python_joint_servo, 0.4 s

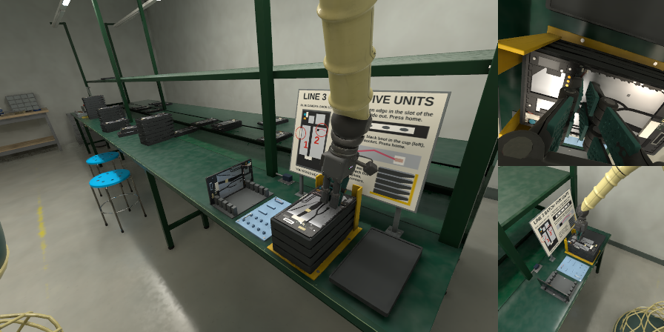R joints 124 31 3 91 -19 -33 -86, 767 -439 127, 3 16 -99, -98 21 0, 8. Torso joints 725. Camera 191 -614 503, 71 57 -41, 59 -80 -9
arm.servo_j([2.157, 0.537, 0.058, 1.592, -0.337, -0.569, -1.493])
arm.gripper.move(0.008)
torso.move(0.725)

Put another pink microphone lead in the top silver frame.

arm.servo_j([2.200, 0.532, 0.012, 1.621, -0.295, -0.547, -1.401])
arm.gripper.move(0.009)
